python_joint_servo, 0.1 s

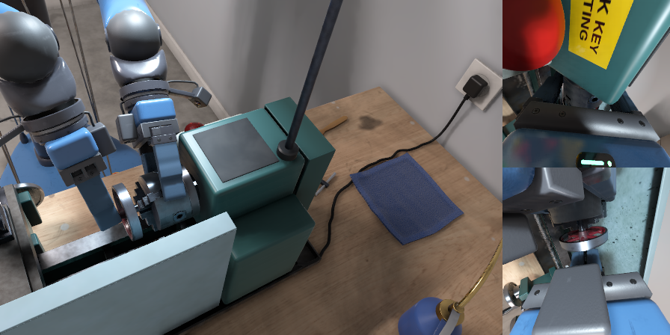R joints -18 39 66 -3 -70 -74, 747 -7 200, 56 13 -82, 83 0 56, 9. L joints -12 23 81 -3 -49 -81, 744 77 199, 82 -14 -56, 57 0 82, 81. Torso joints 819. Camera 1053 -46 682, -48 41 -78, 50 85 14
right.servo_j([-0.320, 0.673, 1.157, -0.057, -1.221, -1.290])
right.gripper.move(0.009)
left.servo_j([-0.217, 0.406, 1.422, -0.048, -0.853, -1.414])
left.gripper.move(0.081)
torso.move(0.819)

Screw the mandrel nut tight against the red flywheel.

right.servo_j([-0.301, 0.731, 1.084, -0.002, -1.286, -1.311])
right.gripper.move(0.000)
left.servo_j([-0.217, 0.407, 1.421, -0.048, -0.855, -1.421])
left.gripper.move(0.072)
